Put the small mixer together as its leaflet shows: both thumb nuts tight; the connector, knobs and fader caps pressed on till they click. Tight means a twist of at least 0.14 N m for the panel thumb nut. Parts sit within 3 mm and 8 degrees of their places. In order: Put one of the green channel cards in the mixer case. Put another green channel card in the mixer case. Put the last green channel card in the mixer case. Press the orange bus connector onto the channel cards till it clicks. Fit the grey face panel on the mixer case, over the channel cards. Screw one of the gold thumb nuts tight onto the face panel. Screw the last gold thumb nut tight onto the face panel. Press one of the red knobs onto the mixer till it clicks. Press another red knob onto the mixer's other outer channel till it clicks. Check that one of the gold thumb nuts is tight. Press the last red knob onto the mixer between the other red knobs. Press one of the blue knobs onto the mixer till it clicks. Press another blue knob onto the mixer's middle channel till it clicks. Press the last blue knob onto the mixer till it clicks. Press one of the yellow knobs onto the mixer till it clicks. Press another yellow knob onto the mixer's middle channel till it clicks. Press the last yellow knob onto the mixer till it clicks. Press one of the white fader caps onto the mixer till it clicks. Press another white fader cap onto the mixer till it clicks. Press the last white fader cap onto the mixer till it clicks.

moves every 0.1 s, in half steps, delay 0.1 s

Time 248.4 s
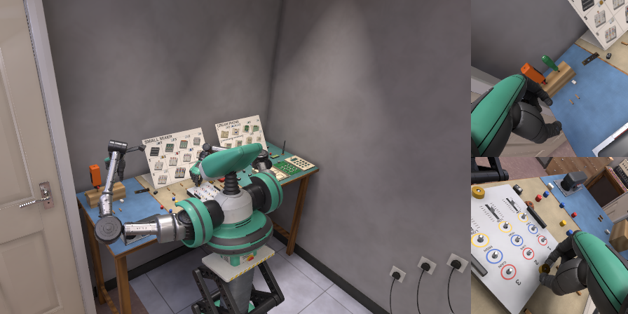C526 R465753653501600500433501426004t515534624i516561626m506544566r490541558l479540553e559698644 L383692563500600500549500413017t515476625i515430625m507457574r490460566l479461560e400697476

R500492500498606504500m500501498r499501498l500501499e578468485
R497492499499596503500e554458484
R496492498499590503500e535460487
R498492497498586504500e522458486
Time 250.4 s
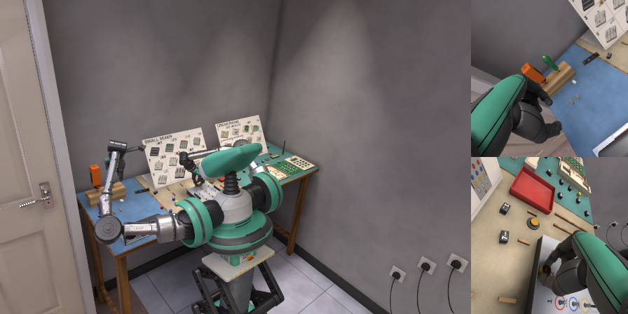C526 R466752653500600501593500536005t514533624i515561625m507546563r490543556l478542551e523682634 L383691563500600500549500413017t515476625i515430625m507457574r490460566l479461560e400696476

R500502500497522499500
hold
hold
Rt504510497i501491497
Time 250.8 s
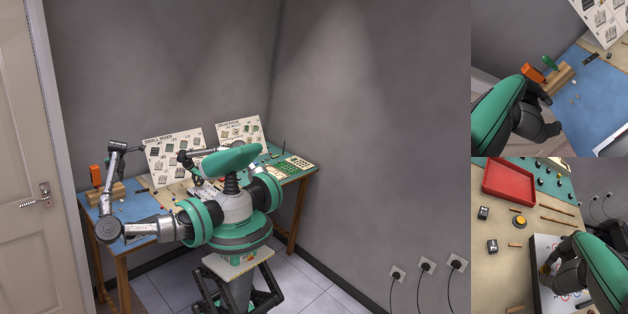C526 R465752653500600501599500516005t514534624i515561625m507546563r490543556l478542551e520684633 L383692563500600500549500413017t515476625i515430625m507457574r490460566l479461560e400697476

Rt502504499i501496499
Rt500499500i500501500
Rt500499500i500501500
Rt500498500i499502500
Ri500502500
Rt501495500i500505500m500500501
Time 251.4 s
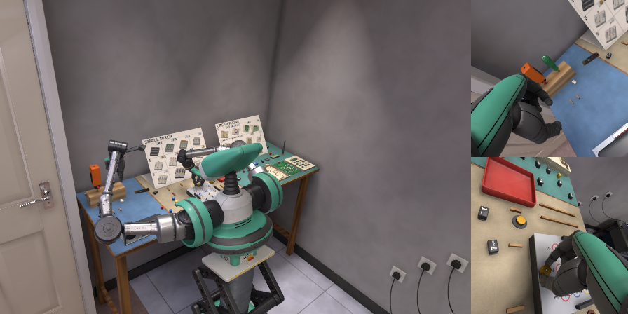C526 R465752653500600501599500516008t514531625i515563625m507546563r490543556l478542551e520684633 L383692563500600500549500413017t515476625i515430625m507457574r490460566l479461560e400697476

Ri500506500m500501503r500498504l500500503
Ri500507501m500498507r500499504l501498505
Ri499506501m500498508r500499507l501497506
Rr500499505l501498504
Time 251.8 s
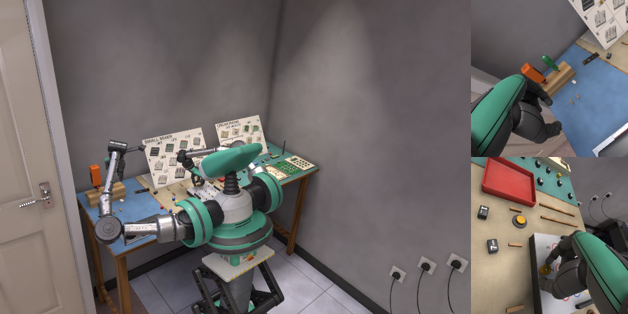C526 R465752653500600500599500516014t515527625i516566625m507544568r490541560l478541555e520684633 L383692563500600500549500413017t515476625i515430625m507457574r490460566l479461560e400697476

R502500499500488500500i499505501r500499504l500500502
R502500499500470500500m500500502r500500502l500500502
R500500500500442500500m500500502r500500502
R500500500501414502500e538468507
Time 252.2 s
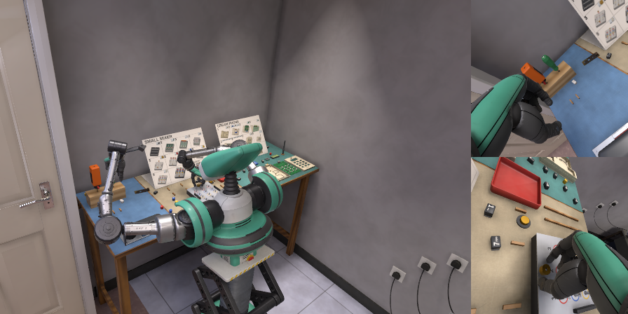C526 R466752653500600500596500529015t515526625i515570626m507544573r490540565l478539559e521683634 L383692563500600500549500413017t515476625i515430625m507457574r490460566l479461560e400697476

R500500500501392502500i500501500
R500500500503382501500i500499500m499500501e571466514
R499498498503380501500
R499498498503380501500i500498500m500500501e595478515
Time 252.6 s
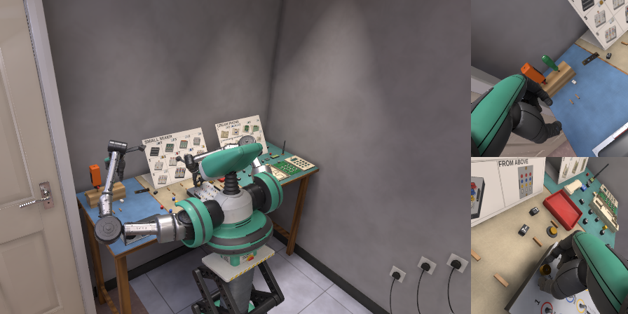C526 R466752653500600500551499586016t515526625i515571626m506543574r490540566l478539559e531677636 L383692563500600500549500413017t515476625i515430625m507457574r490460566l479461560e400697476

R500496500501380502500i500497500
R500496500501380502500i500496500
R501494502502380503500e618538517
R503496501504382502500
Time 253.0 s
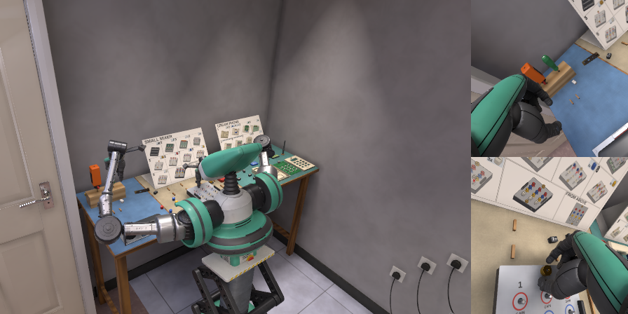C526 R465753653501600500470501595014t515526625i515568626m506543574r490540566l478539559e551676639 L383692563500600500549500413017t515476625i515430625m507457574r490460566l479461560e400697476

R502496503504390502500
R502498503502402503500
R500498504501412502500
R500498507501416502500
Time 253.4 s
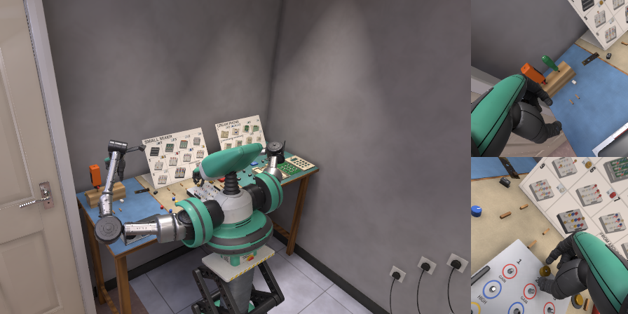C526 R465753653501600501413501549014t515526625i515567626m507543574r490540566l478539559e568683640 L384692563500600500549500413017t515476625i515430625m507457574r490460566l479461560e400697476

R498496508501418502500e512544507 Le502500499
R500498507501418502500
R503502505500414500500
R502502503500408500500
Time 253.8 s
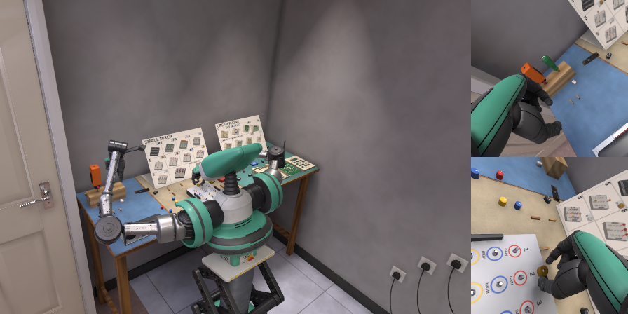C526 R465752653501600501400501493014t515526625i515567626m507543574r490540566l478539559e571691641 L383692563500600500549500413017t515476625i515430625m507457574r490460566l479461560e400697476

R498502501499398498500
R497502499501388497500
R499504498502382499500e394518509
R501504497500380500500
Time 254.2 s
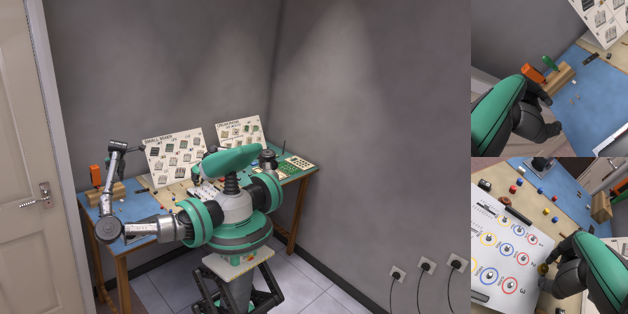C526 R465752653501600501431501428014t515526625i515567626m507543574r490540566l478539559e560698644 L384692563500600500549500413017t515476625i515430625m507457574r490460566l479461560e400697476

R501502497502382499500
R500502496501388497500e381504482
R501502497502410496500
R499500498502436496500
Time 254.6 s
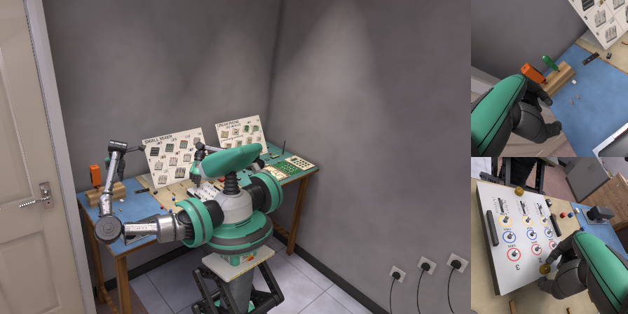C526 R465752653499600499503499400014t515526625i515567626m507543574r490540566l478539559e538700643 L383692563500600500549500413017t515476625i515430625m507457574r490460566l479461560e400697476

R502500499501464497500i500500499
R503500501
R501500502502498499500
hold
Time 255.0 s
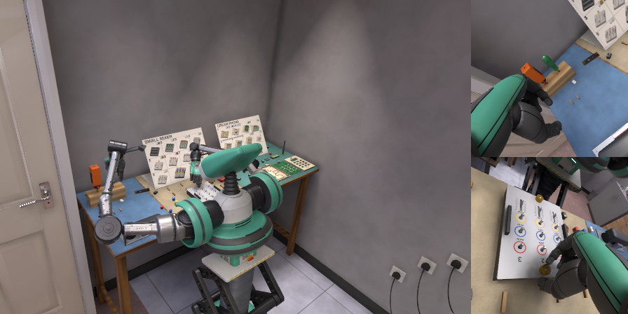C526 R465752653500600499524499403013t515526625i515566625m507544575r490540566l478539559e529701641 L383692563500600500549500413017t515476625i515430625m507457574r490460566l479461560e400697476

hold
Rt500505500i500498501
Rt500506500i500497501
Rt500506500i500496500
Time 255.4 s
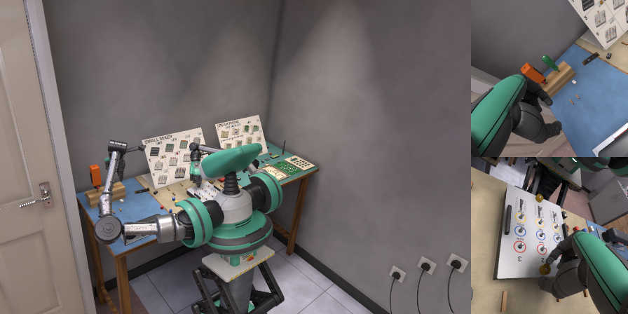C526 R465752653500600500524500403011t515529625i515566626m507544575r490540566l478539559e529700641 L383692563500600500549500413017t515476625i515430625m507457574r490460566l479461560e400697476

Rt501505500i501493500
Rt500505500i501493500
Rt500502499i500497499
Rt501507497i501493497m500500498r500500498l501500499
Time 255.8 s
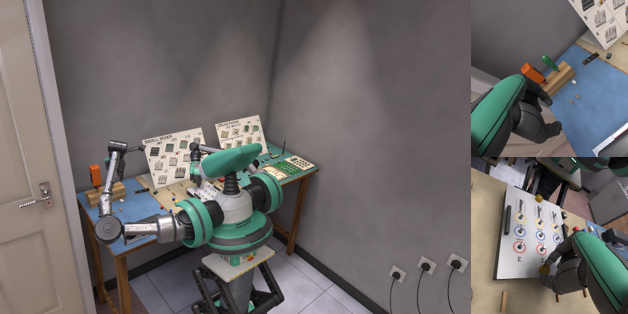C526 R465752653500600500524500403005t515533625i515562627m506544575r490540566l478539559e529700641 L383692563500600500549500413017t515476625i515430625m507457574r490460566l479461560e400697476

Rt501511496i502489496m500500497r500500497l501500497
R501500502500504500500t501512496i502488496m500500497r500500497
R501500502500518500500t501511497m500500497r500500497l501500497
R501500502500540500500m500500497r500500497e535496510
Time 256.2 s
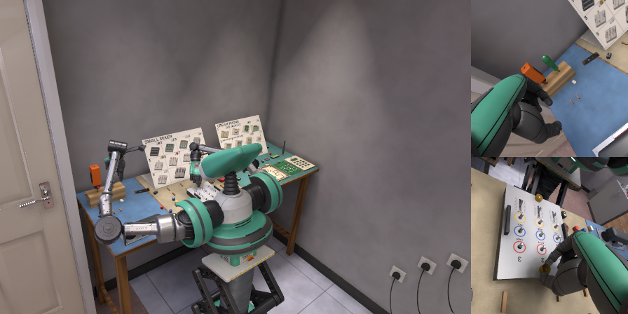C526 R465752653501600500522500403004t515534624i516562626m507544572r490540563l479539557e529700641 L383692563500600500549500413017t515476625i515430625m507457574r490460566l479461560e400697476

R501498502500570500500m500500497r500500497l500500498
R499496503500596500500m500500497r500500497l500500498
R500496504499612503500e613490517
R500494504499620503500m500500497r500501497l500501498
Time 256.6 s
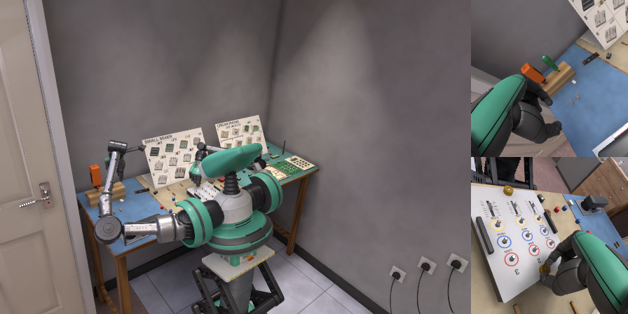C526 R465753653502600501471501404004t515534624i516562625m507544568r490540560l479539554e540700644 L383692563500600500549500413017t515476625i515430625m507457574r490460566l479461560e400696476

R502494503498622504500
R499492503498618504500m500500497l500501498e603480490
R498492501499608506500e581468486
R498492501499598506500m500501498r500501499l500501499e558456484
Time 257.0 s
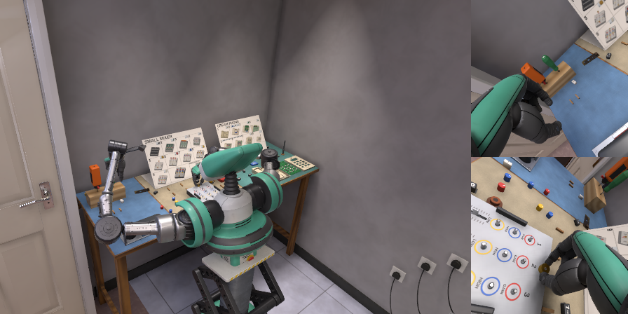C526 R465753653502600500410502456004t516534624i516562625m507544565r490541557l478541552e563697644 L384692563500600500549500413017t515476625i515430625m507457574r490460566l479461560e400696476

R499492498498590504500
R498492497498586504500
R498494497498582501500m500500499r499501499e506478494
R500494496497584499500e497500502
